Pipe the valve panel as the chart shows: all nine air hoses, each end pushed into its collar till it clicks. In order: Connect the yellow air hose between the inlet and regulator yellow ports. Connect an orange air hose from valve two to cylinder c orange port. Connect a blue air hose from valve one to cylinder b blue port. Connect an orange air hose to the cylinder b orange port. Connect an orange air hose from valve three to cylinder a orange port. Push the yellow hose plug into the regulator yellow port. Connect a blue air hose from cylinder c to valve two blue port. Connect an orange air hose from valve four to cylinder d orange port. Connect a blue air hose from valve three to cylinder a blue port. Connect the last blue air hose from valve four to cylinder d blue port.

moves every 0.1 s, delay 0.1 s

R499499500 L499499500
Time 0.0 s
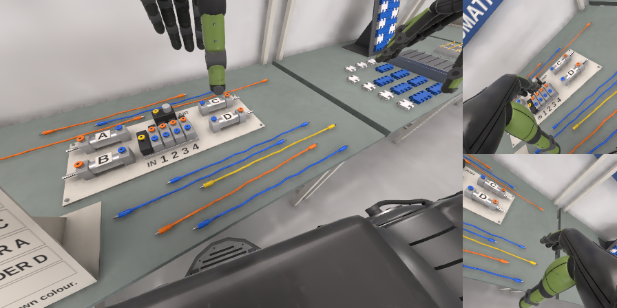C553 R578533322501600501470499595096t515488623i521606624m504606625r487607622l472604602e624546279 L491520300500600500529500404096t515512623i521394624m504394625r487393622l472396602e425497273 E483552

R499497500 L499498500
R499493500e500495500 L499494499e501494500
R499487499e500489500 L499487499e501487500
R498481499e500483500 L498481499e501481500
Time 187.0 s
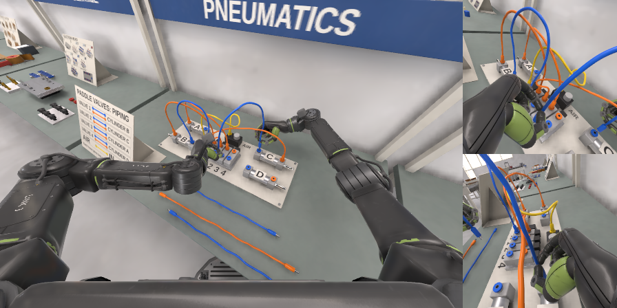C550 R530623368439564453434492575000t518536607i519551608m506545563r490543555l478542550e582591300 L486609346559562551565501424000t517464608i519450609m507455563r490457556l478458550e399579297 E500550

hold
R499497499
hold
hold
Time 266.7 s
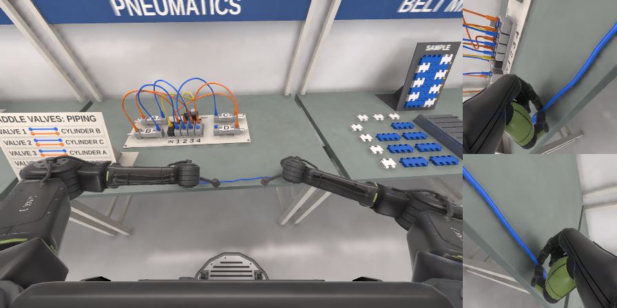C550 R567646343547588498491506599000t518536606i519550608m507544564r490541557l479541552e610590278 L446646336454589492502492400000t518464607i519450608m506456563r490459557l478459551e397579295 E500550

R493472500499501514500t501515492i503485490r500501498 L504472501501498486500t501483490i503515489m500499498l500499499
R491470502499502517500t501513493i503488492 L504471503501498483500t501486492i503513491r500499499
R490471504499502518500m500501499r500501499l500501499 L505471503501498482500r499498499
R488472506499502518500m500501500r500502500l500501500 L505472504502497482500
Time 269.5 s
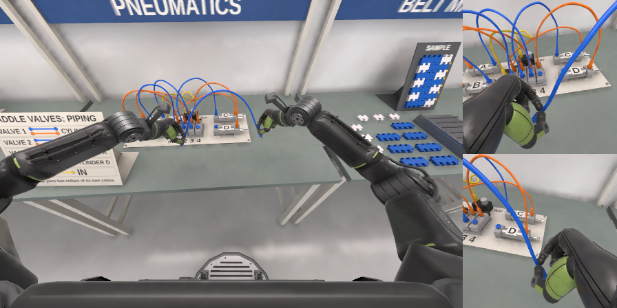C550 R527608371451587503509502600000t518535607i519550608m507545562r490543556l478542551e600587292 L453608359550586510524498403000t518465608i519450609m506455562r490456555l478458550e378569277 E500550

hold
hold
B501501501
B507506506
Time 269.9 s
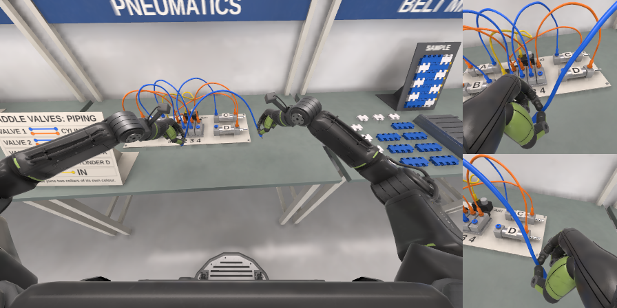C550 R527608371451587503509502600000t518535607i519550608m507545562r490543556l478542551e600587292 L453608359550586510524498403000t518465608i519450609m506455562r490456555l478458550e378569277 E500550

B517515514
B526523521
L495503504499500499500 B527524521
B520517515
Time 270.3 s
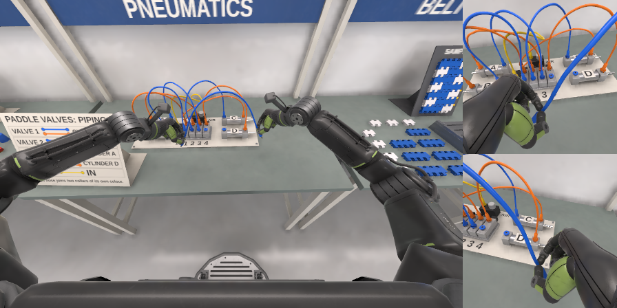C550 R527608372451587503509502600000t518535607i519550608m507545562r490543556l478542551e599587293 L452608360550586510524497403000t518465608i519450609m506455562r490456555l478458550e378569278 E500550

hold
hold
hold
hold
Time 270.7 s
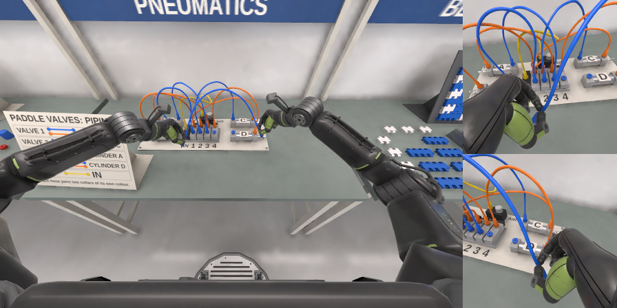C550 R528607370451587503510502600000t518535607i519550608m507545562r490543556l478542551e601586291 L454607358550586510524498403000t518465608i519450609m506455562r490456555l478458550e378569278 E500550

hold
hold
hold
L500498498
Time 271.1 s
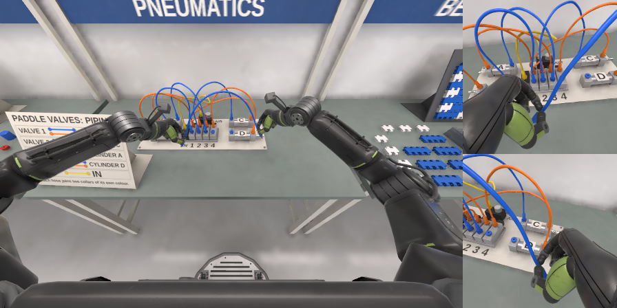C551 R527608371451587502509503600000t518535607i519550608m507545562r490543556l478542551e600586292 L453608359550586509524497403000t518465608i519450609m506455562r490456555l478458550e379569277 E500550

hold
hold
R501499499 L501499499
hold
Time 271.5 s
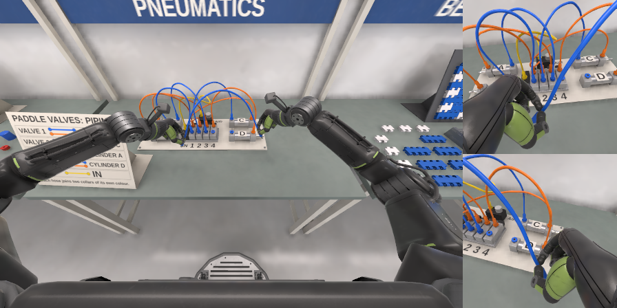C550 R527608371451587503509502600000t518535607i519550608m507545562r490543556l478542551e600587292 L453608359550586510524497403000t518465608i519450609m506455562r490456555l478458550e378569278 E500550

R497499503500500501500 L500500502500499499500
R491497508501501503500 L499498506501498497500
R484495513501503505500 L498496511502497495500
R478495520501505507500 L497496515503495493500
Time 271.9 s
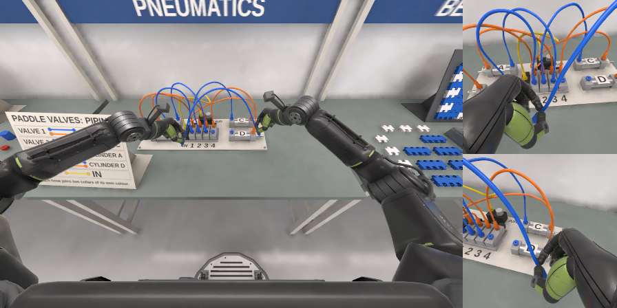C550 R524607374448586504510502599000t518535607i519550608m507545562r490543556l478542551e598587293 L452608361552585512526497403000t518465608i519450609m506455562r490456555l478458550e378569278 E500550

R473495526502506509500 L496497520504493491500
R469495530503507511500t501514492i503487490 L495498523504492490500
R468494532504507513500t502517490i504485488 L494498525505491489500
R469495532504507514500t502519488i504483486 L494499526507490487500
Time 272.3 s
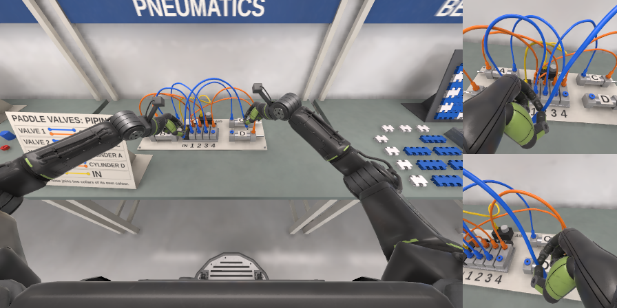C550 R510605388435575512520501598000t518535607i519550608m507545562r490543556l478542551e583590300 L450607372562575523537498407000t518465608i519450609m506455562r490456555l478458550e380573279 E500550

R473498529504508514500t503521487i505481485 L495502523507491487500t501485491i503513490
R480502523505507512500t503523485i505479483 L496504518506492489500t502482489i504515488
R488507516504506510500t503525483i505478481 L497506513506493491500i504516487
R495512509503504508500 L498508507505495494500t501486492i503513491
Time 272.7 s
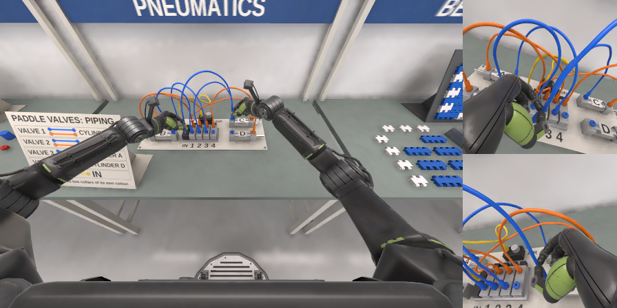C550 R501606399425562522529501596000t518535607i519550608m507545562r490543556l478542551e572593302 L449608382570560538547500412000t518465607i519450609m506455562r490456555l478458550e383580278 E500550

R500513503502502505500 L499508503503497497500
R502507500t502520487i504482485m500500499r499500499
Rt501516491i503485489r499501498l500500499
Rt501513493i502488491r500500499
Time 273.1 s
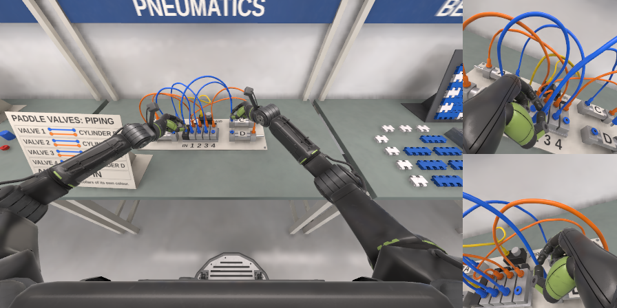C550 R500610400423559524530500595000t518535607i519550608m507545562r490543555l478542551e571596301 L448611383571558541550501413000t518465607i519450609m506455562r490456555l478458550e383583278 E500550

Ri503488491 L501499498500500500500
Rl500500501
Rm500500501r500500501
R501497499 L501497499
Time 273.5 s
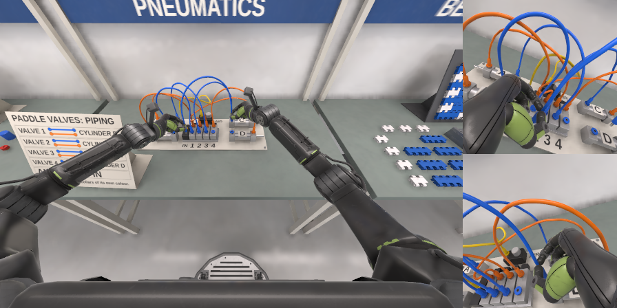C550 R500610400423559524530500595000t518535607i519550608m507545562r490543555l477542550e571596301 L448611383571557541550500413000t518465608i519450609m506455562r490456555l478458550e383583278 E500550

hold
Rl501499500
hold
hold
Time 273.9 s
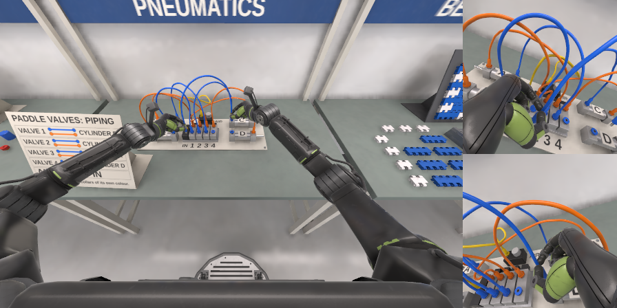C550 R500609400423559524530500595000t518535607i519550608m507545562r490543556l478542551e571596301 L448610383571557541550500413000t518465608i519450609m506455562r490456555l478458550e383583278 E500550

R501507500502500500500
R501515501504500500500e498505497
R501520501505500500500e497507496
R501519501505501500500e496508496
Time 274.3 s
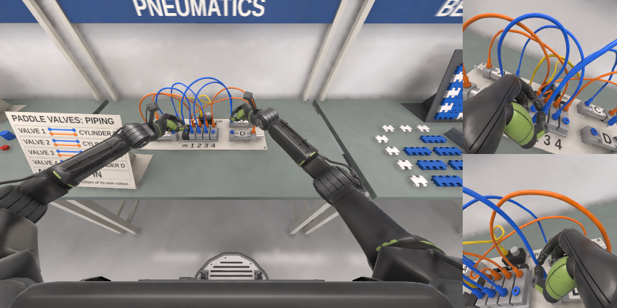C550 R500615401423558527530496595000t518535607i519550608m507545562r490543556l478542551e570598300 L448610383571558541550500413000t518465608i519450609m506455562r490456555l478458550e383583278 E500550

R500520499504500499500 Le500497502
R500518499503500499500
R501510499502500500500
R501503499
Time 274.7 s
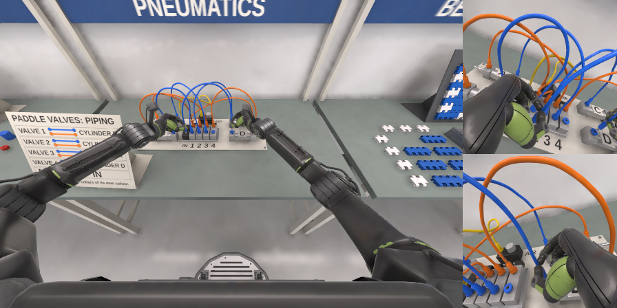C550 R500623402424557530530491595000t518535607i519550608m507545562r490543556l478542551e569601298 L448610383571557541550500413000t518465608i519450609m506455562r490456555l478458550e383582278 E500550

hold
hold
R502500499
R502503499
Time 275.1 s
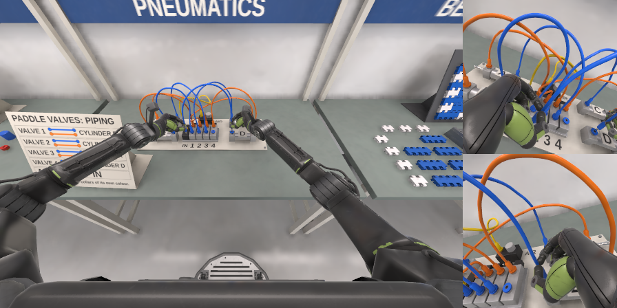C550 R500623402424557530530491595000t518535607i519550608m507545562r490543556l478542551e569601298 L448610383571557541550500413000t518465608i519450609m506455562r490456555l478458550e383582278 E500550

R501504499
R501504498
R501505498
R501506498
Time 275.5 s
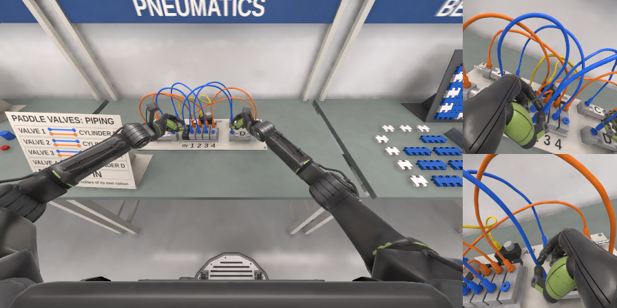C550 R500625402424557530530491595000t518535607i519550608m507545562r490543556l478542551e568601298 L448611383571557541550500413000t518465608i519450609m506455562r490456555l478458550e383582278 E500550

R500504499
Rt501515492i503487490
Rt502517490i504485488
Rt502519488i504483486
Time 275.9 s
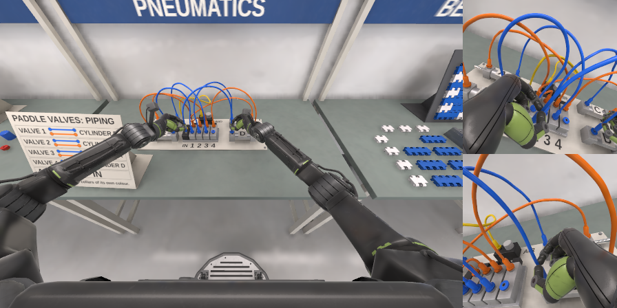C550 R500626402423557530530491595000t518535607i519550608m507545562r490543556l478542551e568602298 L448610383571557541550500413000t518465608i519450609m506455562r490456555l478458550e383582278 E500550

R501502498500500499500t503522486i505480484
R502504496498501494500t503524484i505479482
R503506495496501488500t503525483i505478481
R503507496495501485500
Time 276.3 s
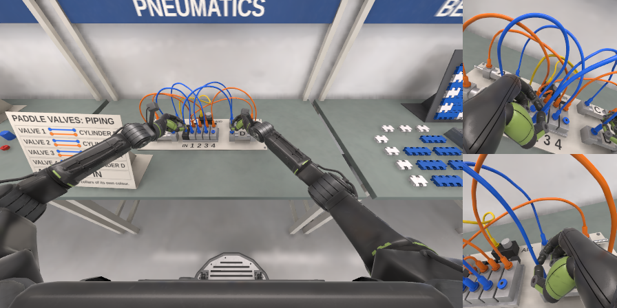C550 R501627402429564529530491595000t518536606i519550608m507545562r490543556l478542551e567601299 L448610383571557541550500413000t518465608i519450609m506455562r490456555l478458550e383582278 E500550

R502508498496501486500
R502511499497501491500
R503513499
R504513499498501498500i505478481
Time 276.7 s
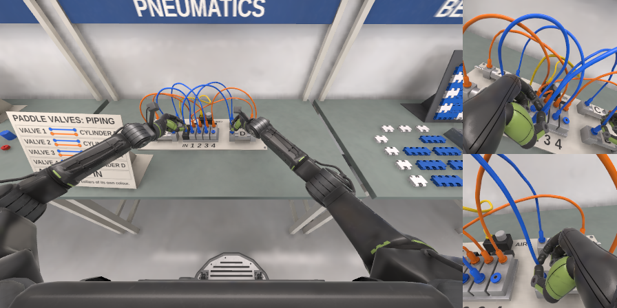C550 R501629402437573527530490595000t518536606i520550608m507545562r490543556l478542551e566599301 L448610383571557541550501413000t518465608i519450609m506455562r490456555l478458550e383582279 E500550

hold
hold
hold
R502501499
R501494499
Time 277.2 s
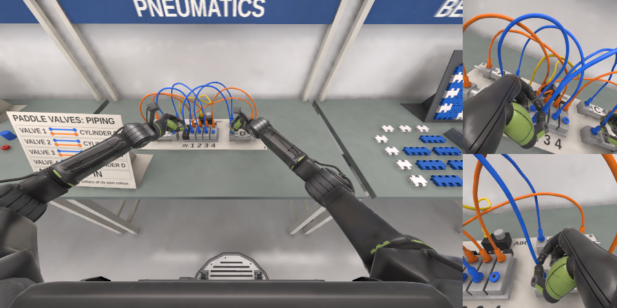C550 R501629402438573527530491595000t518536606i519550607m507545562r490543556l478542551e565599301 L448610383571557541550501413000t518465608i519450609m506455562r490456555l478458550e383582279 E500550

R501493499
hold
Rt503521486i505480484
Ri505481485
